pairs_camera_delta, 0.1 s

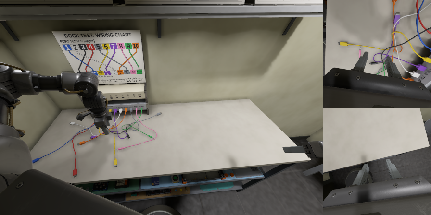R 504 158 433, -2 36 93, 100 -4 4, 50. L -307 118 649, -5 73 68, -24 -67 70, 50. Base. Camera 656, 0 -73 -69

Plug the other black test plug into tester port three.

R: position x=+0 y=+0 z=+0 | L: position x=+18 y=+0 z=+1 rotation rx=-0.8 ry=-14.8 rz=-12.7 | base forward=+0 left=+0 turn_left=+0.0
